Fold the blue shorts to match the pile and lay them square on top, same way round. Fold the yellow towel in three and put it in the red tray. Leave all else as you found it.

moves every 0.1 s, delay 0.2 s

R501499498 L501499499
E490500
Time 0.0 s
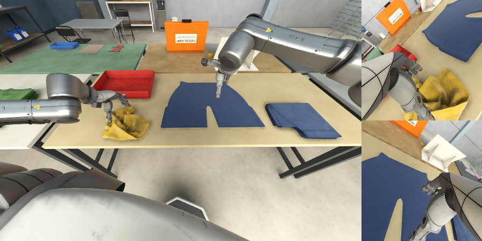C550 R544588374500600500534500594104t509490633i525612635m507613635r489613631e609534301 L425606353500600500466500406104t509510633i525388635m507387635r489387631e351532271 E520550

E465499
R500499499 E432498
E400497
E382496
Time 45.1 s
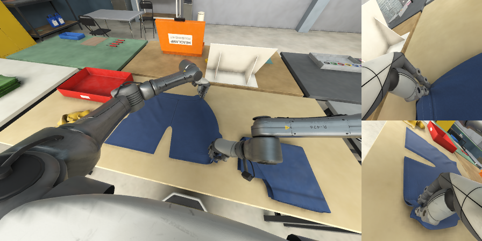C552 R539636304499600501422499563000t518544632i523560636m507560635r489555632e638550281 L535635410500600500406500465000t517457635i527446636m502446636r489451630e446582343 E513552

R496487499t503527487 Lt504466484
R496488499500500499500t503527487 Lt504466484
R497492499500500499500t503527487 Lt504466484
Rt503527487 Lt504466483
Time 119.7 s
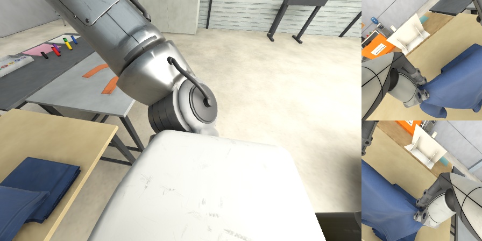C551 R365569262500600500400500509004t516533635i526551635m509554637r488552631e437477318 L355569214500600499597500475003t516465634i525446636m508444637r489447632e394577141 E420552

Rt505538484 Lt504467486 B496465500
Rt505538484 Lt504467486 B497471500
Rt505538484 Lt504467486 B498477500
Rt505538484 Lt504467486 B499484500
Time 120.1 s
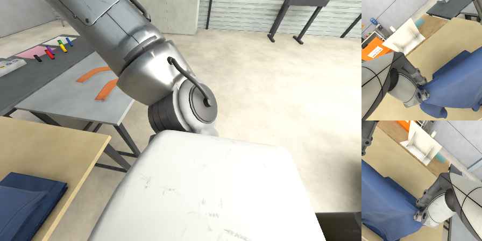C552 R365569262500600500400500509004t516533635i526551635m509554637r488552631e438477319 L355569214500600499597500475003t516465634i525446636m508444637r489447632e394577142 E420552

Rt505538484 Lt504467486 B499491500
Rt505538484 Lt504467486
Rt505538484 Lt504467486
Rt505538484 Lt504467486
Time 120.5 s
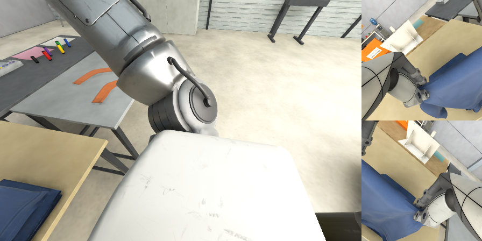C552 R365569262500600500400500509004t516533635i526551635m509554637r488552631e438477320 L355569214500600499597500475003t516465634i525446636m508444637r489447632e394577143 E420552

Rt505538484 Lt504467486
Rt505538484 Lt504467486
Rt505538484 Lt504467486
Rt505538484 Lt504467486
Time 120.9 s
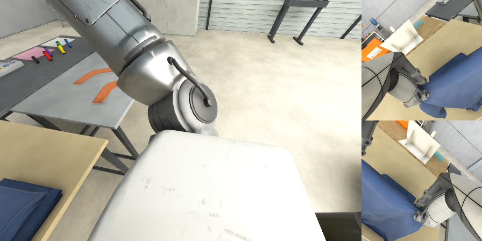C551 R365569262500600500400500509004t516533635i526551635m509554637r488552631e438477321 L356569215500600500597500475003t516465634i525446636m508444637r489447632e395577144 E420552

Rt505538484 Lt504467486
Rt505538484 Lt504467486
Rt505538484 Lt504467486
Rt505538484 Lt504467486
Rt505538484 Lt504467486
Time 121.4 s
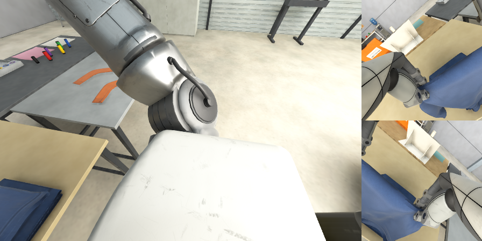C551 R365569262500600500400500509004t516533635i526551635m509554637r488552631e438477321 L356569214500600499597500475003t516465634i525446636m508444637r489447632e394577144 E420552

Rt505538484 Lt504467486 E512499
Rt505538484 Lt504467486 E535498
Rt505538484 Lt504467486 E566497
Rt505538484 Lt504467486 E598497
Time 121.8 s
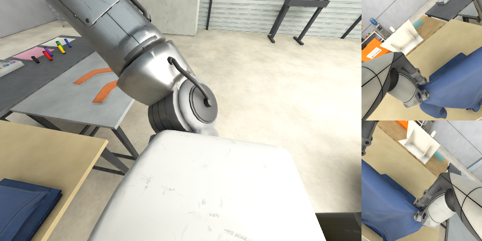C551 R366569265500600500401500511004t516533635i526551635m509554637r488552631e440477322 L355569217500600499596500473003t516465634i525446636m508444637r489447632e393577146 E421552

Rt505538484 Lt504467486 E627496
Rt505538484 Lt504467486 E648495
Rt505538484 Lt504467486 E662494
Rt505538484 Lt504467486 E666494
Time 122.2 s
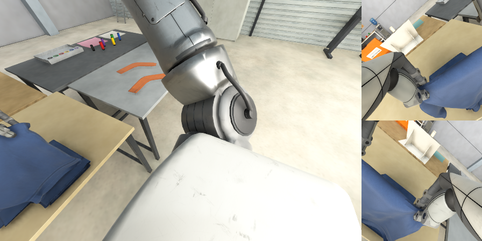C551 R389569314500600500413500549004t516533635i526551635m509554637r488552631e480477338 L361569274500600500578500438003t516465634i525446636m508444637r489447632e367577194 E444551

Rt505538484 Lt504467486 E660495
Rt505538484 Lt504467486 E644496
Rt505538484 Lt504467486 E620496
Rt505538484 Lt504467486 E590497
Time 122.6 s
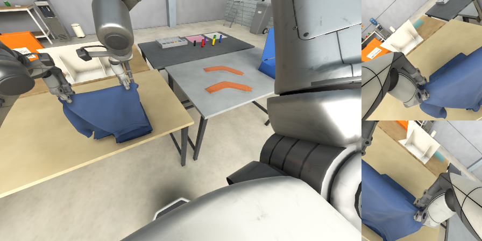C549 R465570364500600500463500593004t516533635i526551635m509554637r488552631e551478326 L418570352499600500522500402003t516465634i525446636m508444637r489447632e373578285 E483549

Rt505538484 Lt504467486 E555498
Rt505538484 Lt504467486
Rt505538484 Lt504467486
Rt505538484 Lt504467486
